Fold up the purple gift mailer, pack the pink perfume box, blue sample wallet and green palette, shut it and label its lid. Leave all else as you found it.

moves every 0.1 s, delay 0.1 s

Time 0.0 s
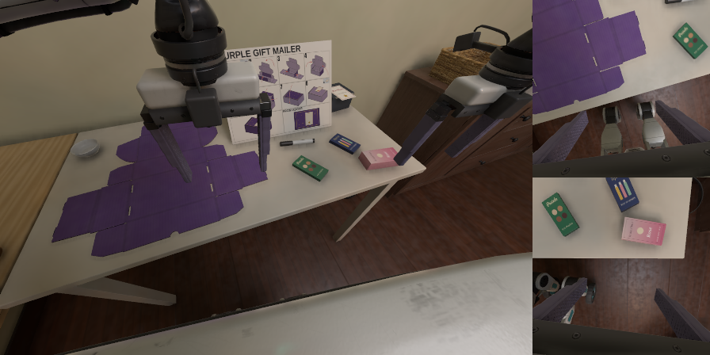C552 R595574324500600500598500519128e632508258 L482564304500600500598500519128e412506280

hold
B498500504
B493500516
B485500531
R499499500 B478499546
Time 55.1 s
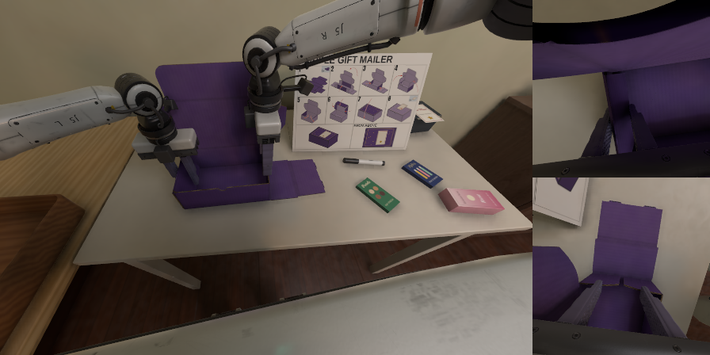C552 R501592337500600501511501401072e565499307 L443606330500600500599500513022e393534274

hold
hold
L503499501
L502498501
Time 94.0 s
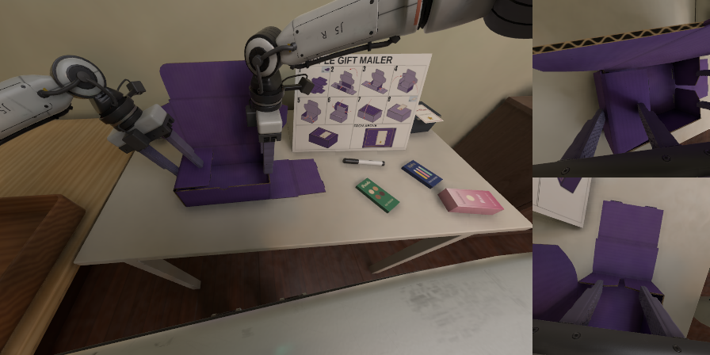C552 R501592338500600501512501401068e565499307 L447594332537593504592463511056e384536265

L499514501499500512491
L498518500498500514500
L499521500498501514496
L497521501498500514500
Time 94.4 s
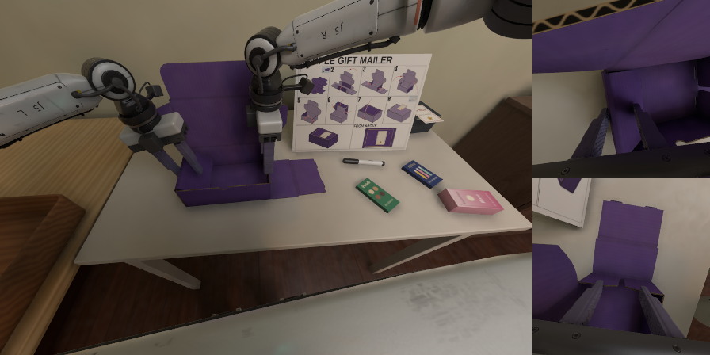C552 R501592338500600501512501401068e565499307 L446599332517598502598483511043e389534270

L497519501498500513497
L493514501499500509500
L491511500500500505500
L492507500500500503500
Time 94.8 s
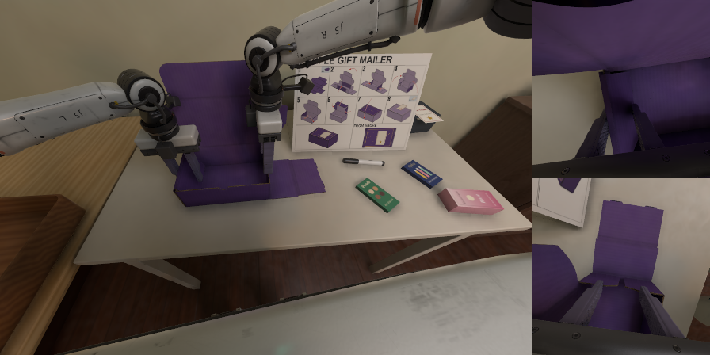C552 R501592338499600501512501401068e565499307 L444606332501600500599499511040e395534275

hold
hold
L500501501499500500460
hold
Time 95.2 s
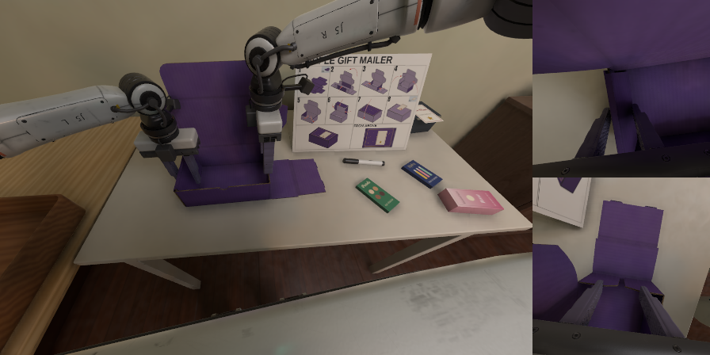C552 R501592338500600501512501401068e565499307 L443607331499600500599501511040e395534275

hold
hold
L499502501500500500500
L503502501
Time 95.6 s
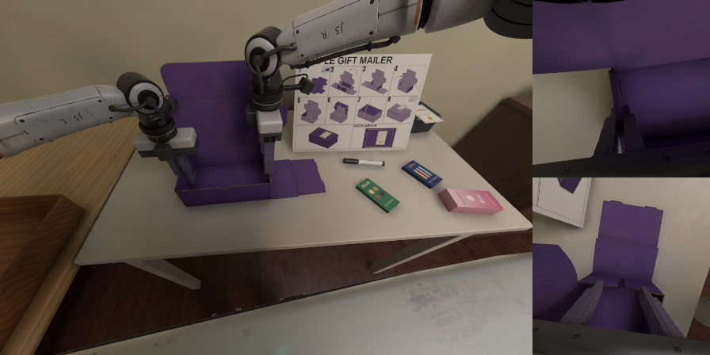C552 R502592338500600501512501401069e565499307 L442607331500600499599500511009e395534275

hold
L502501501
L502500501
L501499501
L500498501
L500498501
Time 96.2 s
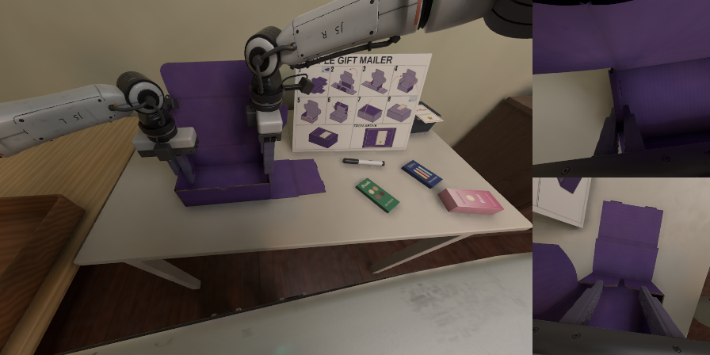C552 R501592338500600501512501401068e565499307 L442606331499600499599501511009e394534275

hold
hold
hold
L500500501500500499510
L500500501500500499507
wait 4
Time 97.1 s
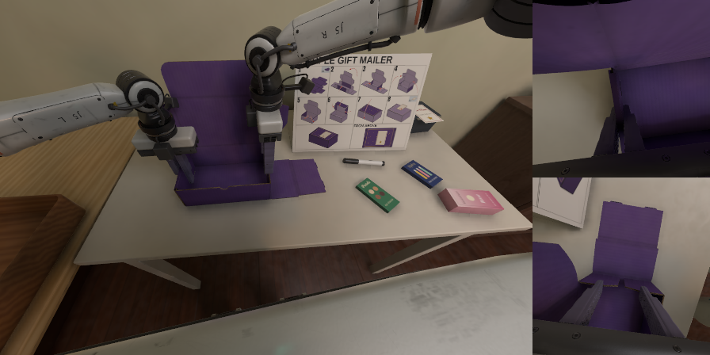C552 R502592338500600501512501401068e565499307 L442606331499600499599501511009e394533275

hold
hold
L500502503504500502500
L499503507510500506500
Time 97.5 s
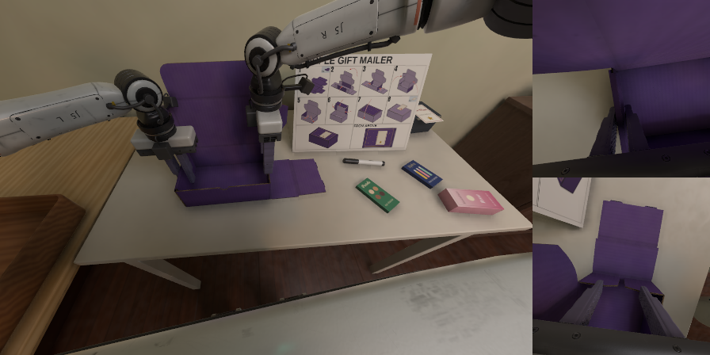C552 R501592338500600501512501401068e565499307 L442606331499600500599501511016e394533275

R503517497499500499497 L498503510514499508504
R503516496 L497502510516499508500
L497500511517499508507
L497500511517499507500
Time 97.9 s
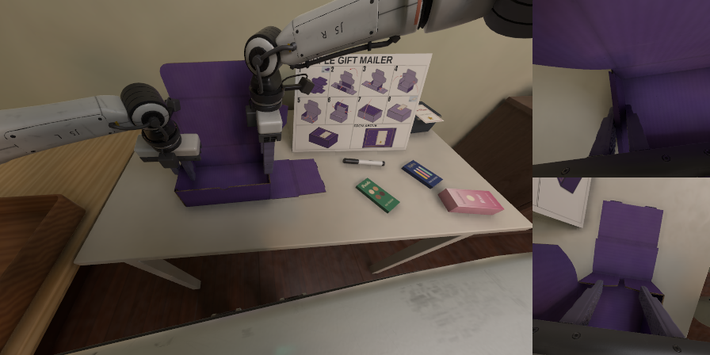C552 R501592338500600501512501401069e565499307 L441606335488597522599510513017e392532273

L496501512517498506509
L496502512517498506500
L497501512518499505500e500503500
L496501511518499505500
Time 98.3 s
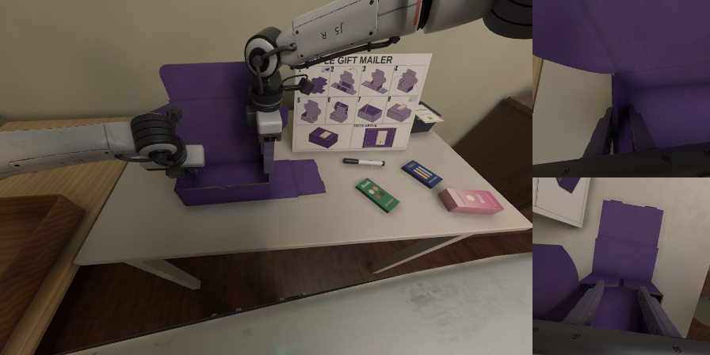C552 R501592338500600501511501401064e565499307 L440606339478586546597514519027e391533272

L495501511517499504506
L495502510516499503500
L495501508514499502500
L496501507512499502500
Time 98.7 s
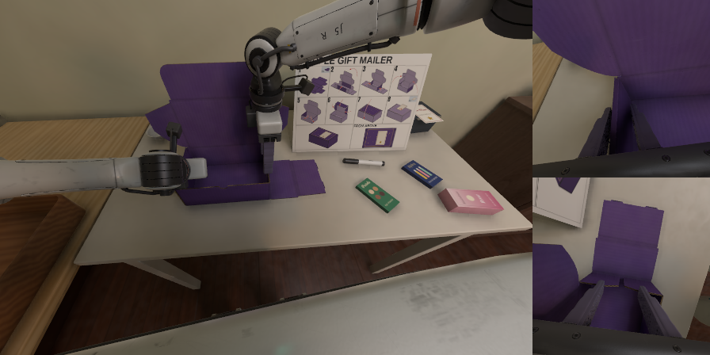C552 R501592338500600501511501401064e565499307 L439606343475572564597514522034e390536271

L496502506508499502500
hold
hold
L496505503500499501495
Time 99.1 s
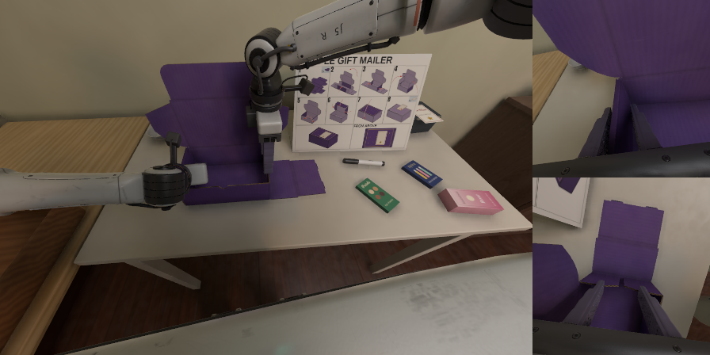C552 R501592338500600501511501401064e565499307 L439605344474564573596512524034e390539271

R503515496 L495506503
L494507503
L494508502
L495507502499498502495
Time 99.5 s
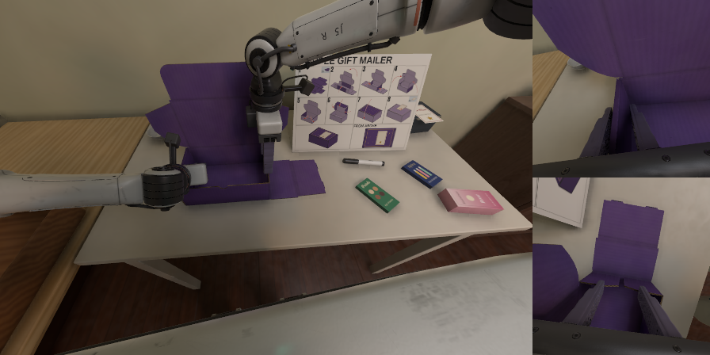C552 R501592338500600501511501401064e565499307 L439606345476563574597511523031e389539270

hold
L496507502499498502495
hold
L496506502499497502495
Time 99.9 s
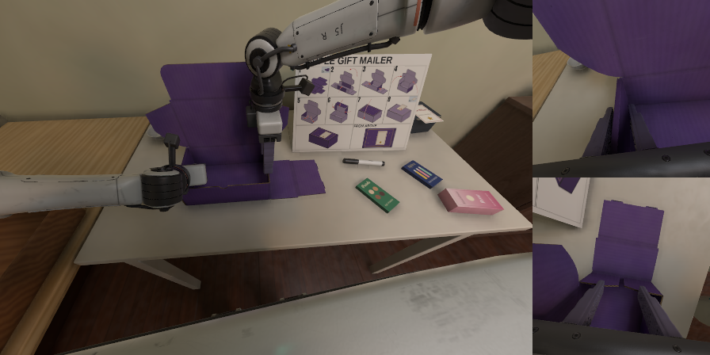C552 R501592338500600501511501401064e565499307 L439606345476563574597511523027e389539270

L496506502499497502500
L496506502499497502495
L496508502
L495511502501496503505
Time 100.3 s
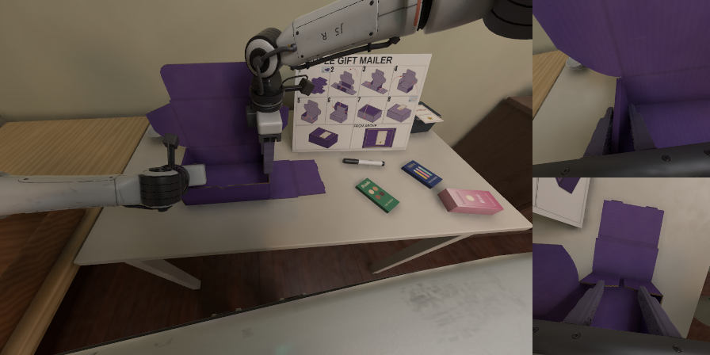C552 R501592338500600501511501401064e565499307 L439606345477563574597510522026e388539269

L495513503502496503500
L495515504503496503500
L495516504
L495517503503495503500
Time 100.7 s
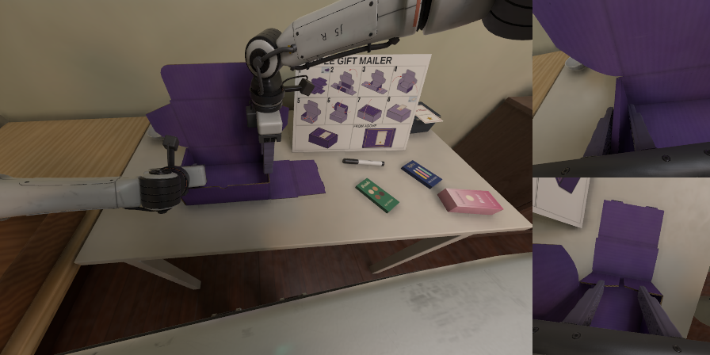C552 R501592339499600501511501401064e565499308 L439607346478562575597509521026e388540269

L495517503
hold
hold
R501508495
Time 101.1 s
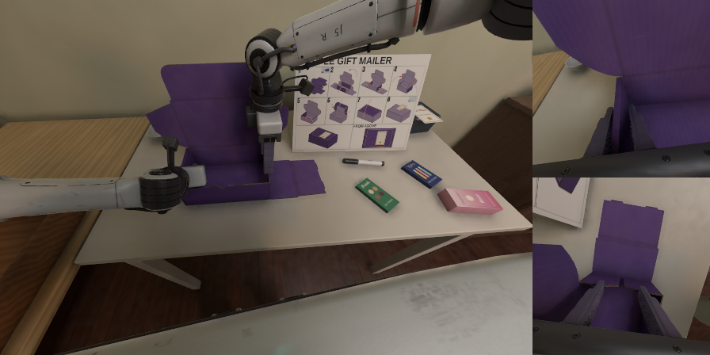C552 R501592339499600501511501401064e565499308 L439607346478562575597509521026e388540269

R500500495499498499492
R502484496499496499500
R508471502500492500500
R521483505500480500500
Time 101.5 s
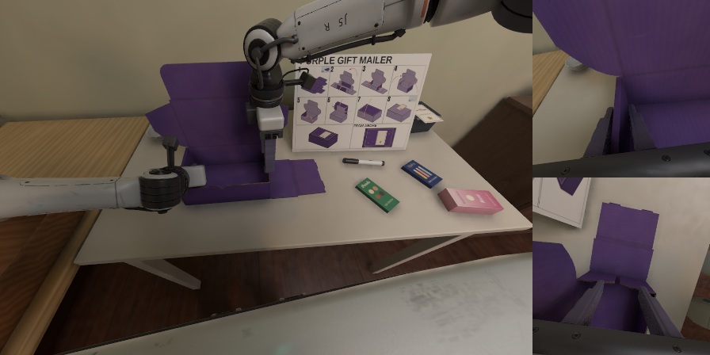C552 R502587337501600500515500401065e566498307 L439607346478562575597509521026e388540269

R534504506500468500492e533504497
R541516507500463500492e537510498 L495515503503496504505
R542518507499461500492e538515497
R542519506499461500492e537517496
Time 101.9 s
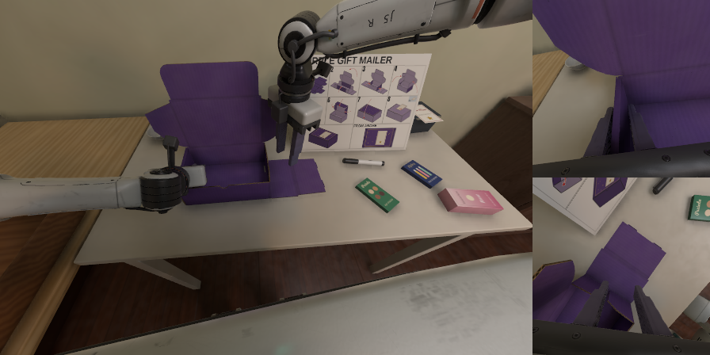C552 R515587338500600501553501415048e579499305 L439607346477562575597509522026e388540269

R543519506499461499492e535517494
R543519506500460499492e533517492
R542520506500460499492e532517490
R542519507499461500492e529516489
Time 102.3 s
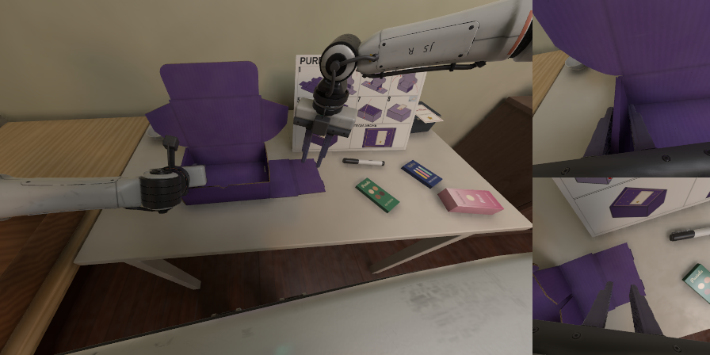C552 R537596341500600501594501467028e595506302 L439607346477562575597509522025e388540269

R540518506499463499492
R525511504500477499492
R507504502500492499492
R499501502499499499493
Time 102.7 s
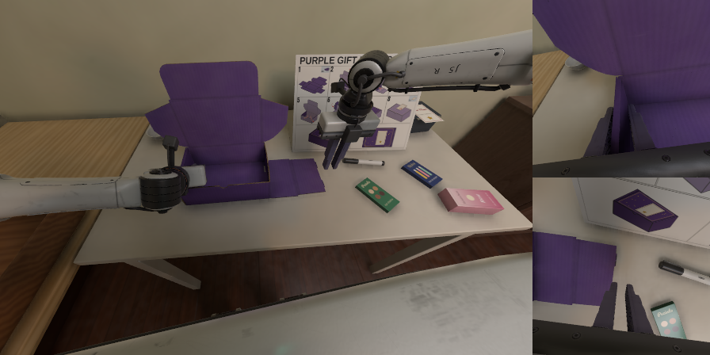C552 R550601342500600501600500509012e606512298 L439607346477562575597509522025e388540269

R499502502499500500495
R499502502500500500497
R499501501500500500497
R499504502
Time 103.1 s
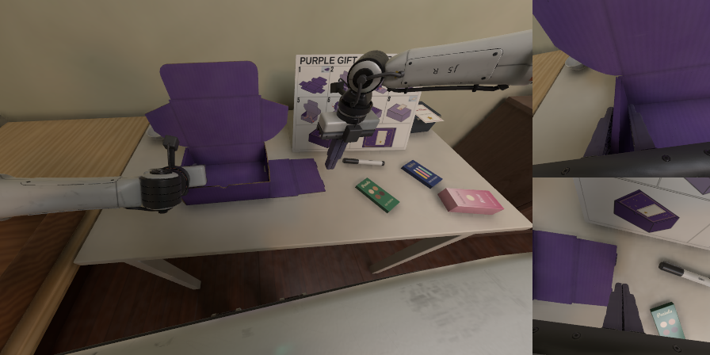C552 R550601342500600500600500510000e606512298 L439607346477562575597509522025e388540269

R498518506
R497531508500499500500e494519510
R497529506e496519508
R498520503e497512505
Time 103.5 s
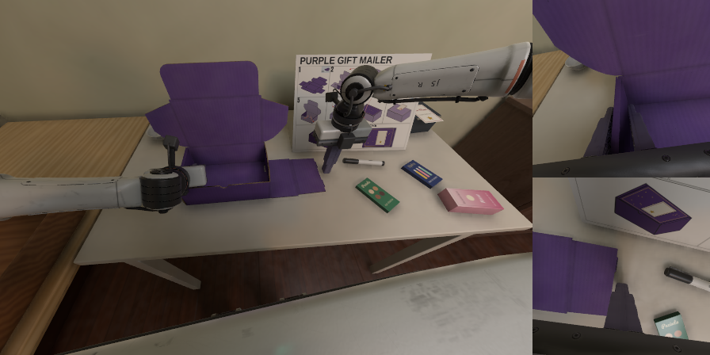C552 R549610344500600500599500511000e605516300 L439607346477562575597509522025e388540269

R497510502
R496505501
R493505501
R490505500
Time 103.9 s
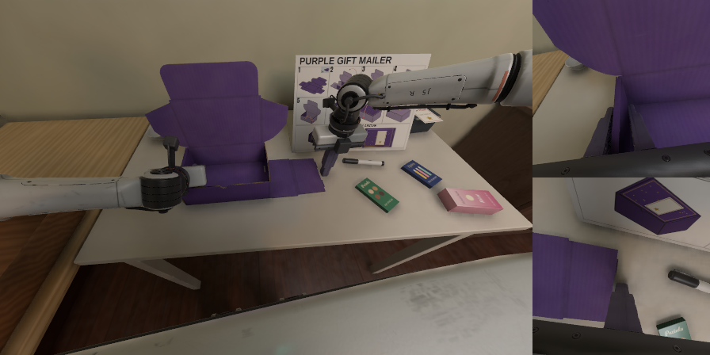C552 R549612344500600500599500511000e604519301 L439607346477562575597509522025e388540270

R491502500499499503500
R492498500499499505500 L495515503
R495492501499500508500 L495515503
R493486501499500512500
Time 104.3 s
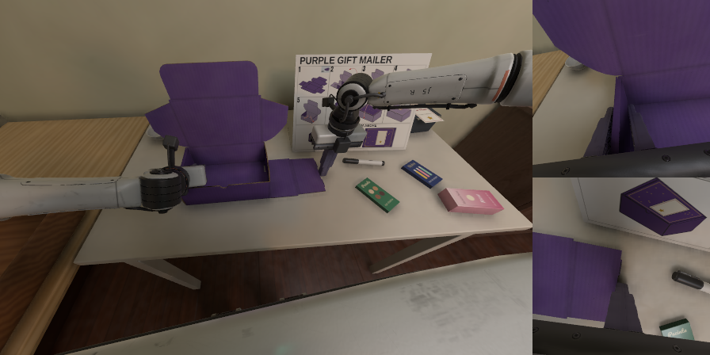C552 R547611344497600500599503511000e604519301 L438607345477562575597509522025e388540269

R488481500498500515500
R484477499498500517500
R478476498498500518500
R473478498497499519500
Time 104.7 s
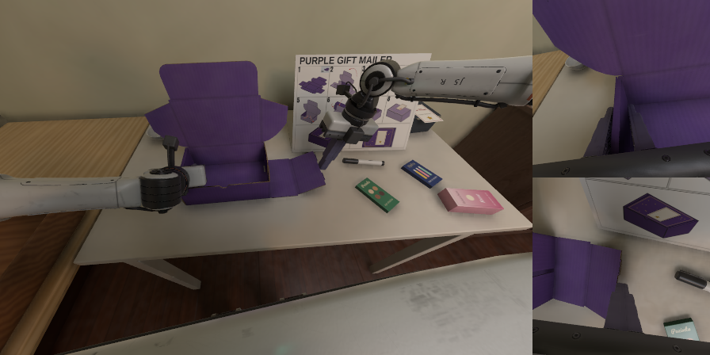C552 R544602344476597498597524510000e612521295 L438607346477562575597509522025e388540269

R469483497497499520500
R469490497498500518500
R473498498499500512500e500505501
R478508499499500504500e493501507
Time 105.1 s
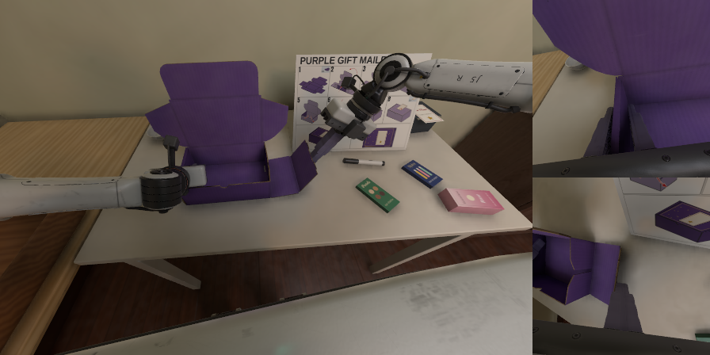C552 R533595342452588495587548510000e616524292 L439607346477562575597509522025e388540269

R482520499500500497500e487500512
R487529500500500493500e483500515
R494532500500500491500
R499530501501500491500
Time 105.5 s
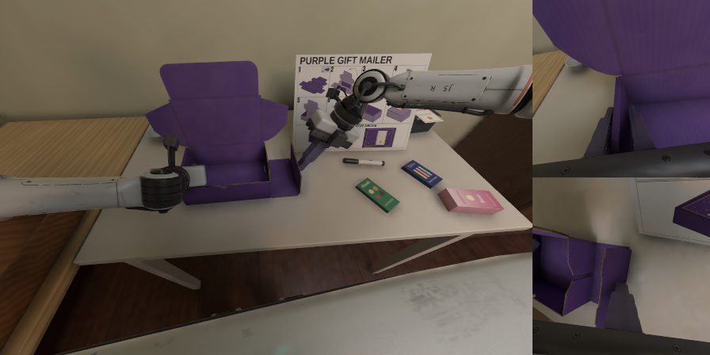C552 R526604342457590495589544510000e611524297 L439607346477562575597509522025e388540269

R498512501501500492500
R495493500500500494500
R489481500
R484476499
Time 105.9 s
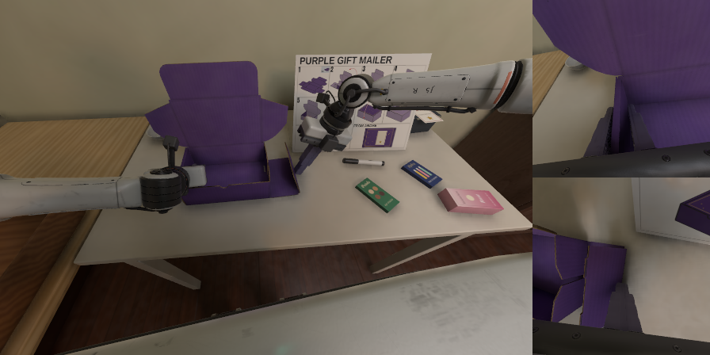C552 R526606342466594497594534510000e606523300 L439607346477562575597509522025e388540269

R479475499
R475476498500499500540
R470478498500499500540e481486508
R466482497499500501540e478486509
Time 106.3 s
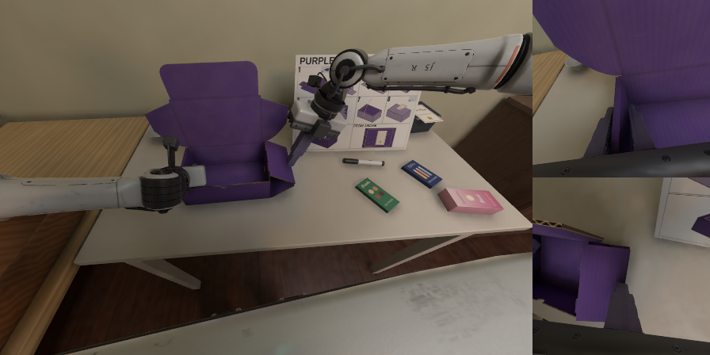C552 R519596341467594497594533510000e602518302 L438607346477562575597509522025e388540269

R466488497499500501540
R470494497499500500539
R481497499
hold
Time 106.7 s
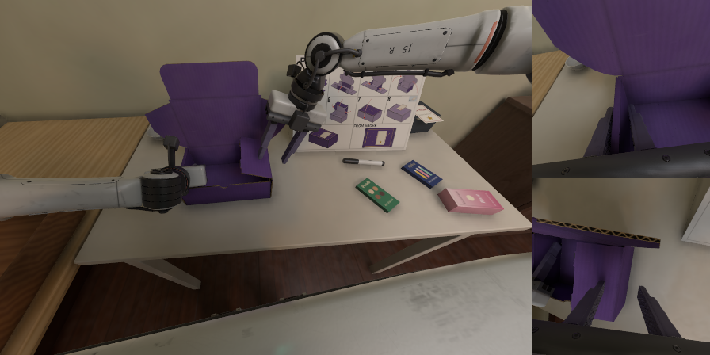C552 R504589339466594496594534510063e592513306 L439607346477562575597509522025e388540269

hold
hold
hold
hold
R499502503
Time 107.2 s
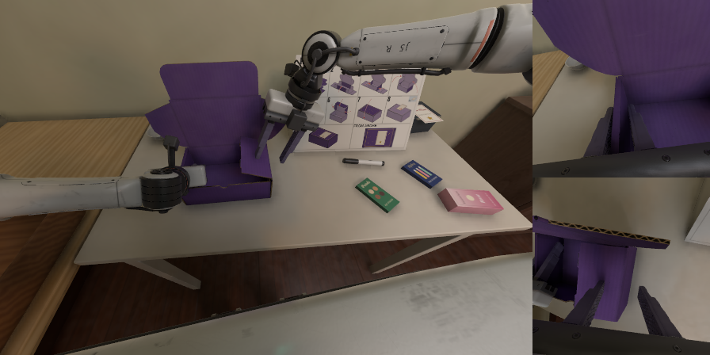C552 R503589339466594496593534510063e591513307 L439607346477562575597509522025e388540269

R499503504
hold
hold
L495515503503496503505
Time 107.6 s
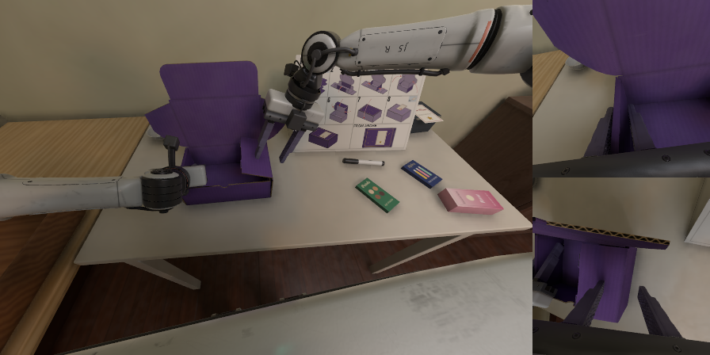C552 R503589339466594496593534510063e591513307 L439607346477562575597510522025e388540270

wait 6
R494509502
R489517502500500499478
R491521502501500494500
R495522502501500489500
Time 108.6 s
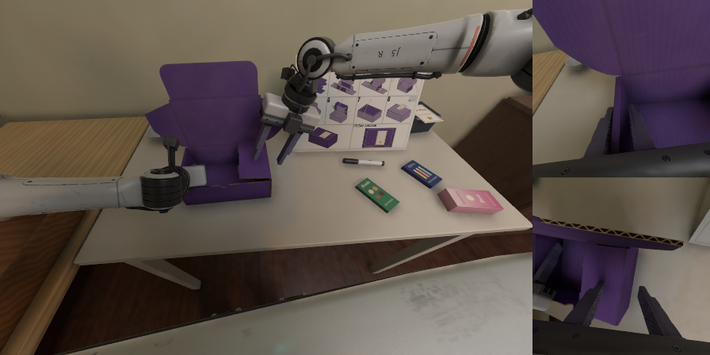C552 R501592340466594496594534510063e588514308 L439607346477562575597509522025e388540270

R494522501501500484500
R493523501501500482500
R496521501502500484500e457494505
R502519502502500486500e467497502
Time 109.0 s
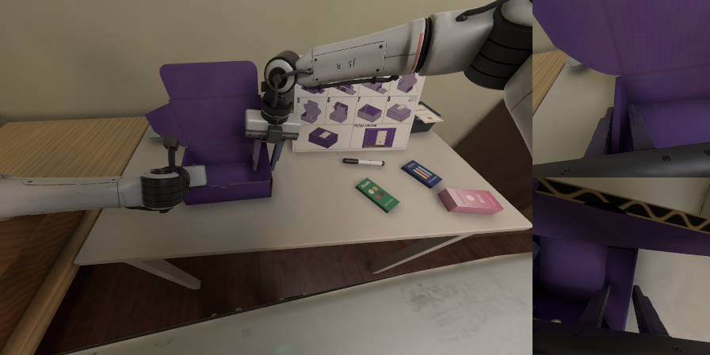C552 R498601339487599498599513511041e573513312 L439607346477562575597509522025e388540270

R505514502501500492500
R506510502
R505506502
hold
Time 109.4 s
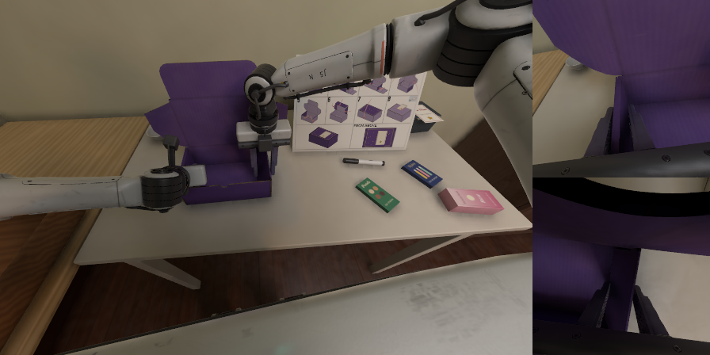C552 R500606340499600500599501511042e565513313 L439607346477562575597509522025e388540270

hold
R501503502499500499460
R501503502499500499460
R501503502500500499460
